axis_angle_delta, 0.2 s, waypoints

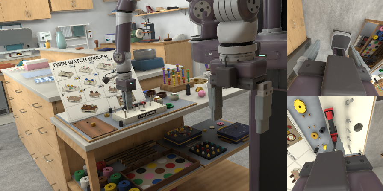R 247 -494 57, 0 0 -100, 4 100 0, 12. L 405 175 195, 0 0 -100, 0 -100 0, 94. Base. Camera 842 469 401, -56 -79 -26, -79 60 -10

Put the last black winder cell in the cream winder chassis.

right position: 0.0 0.1 -0.2; gripper: 2.2
left position: 0.0 0.0 0.0; rotation: -0.47 -0.88 0.02 0.1
base: 0.0 0.0 0.0
